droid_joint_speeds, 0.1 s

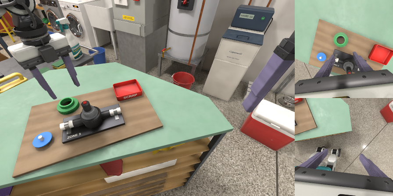R joints -19 132 42 114 132 -88 46, 356 -259 250, 0 0 -100, 0 -100 0, 128. L joints 116 53 -110 91 -75 91 90, 494 317 146, 1 0 -100, 81 -58 1, 74. Torso joints 365. Base. Camera 152 6 457, 71 5 -70, 7 -100 0

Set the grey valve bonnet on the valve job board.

[0.00, 0.00, 0.00, 0.00, 0.00, 0.00, 0.00, 0.00, 0.03, -0.17, 0.11, 0.48, 0.09, -0.04, 0.65, 0.65, 0.000, 0.000, 0.000, 0.00]
